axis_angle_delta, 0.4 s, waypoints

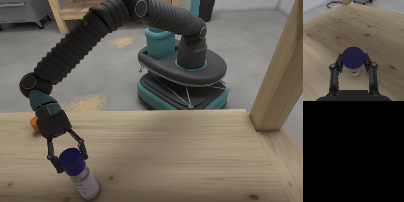R 268 -764 180, 82 -13 -56, -15 -99 0, 53. Camera 621 -776 613, -57 48 -66, 68 73 -6

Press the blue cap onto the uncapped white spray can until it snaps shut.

position: 0.0 0.0 -1.6; rotation: 0.10 0.86 -0.50 0.5; gripper: 4.0
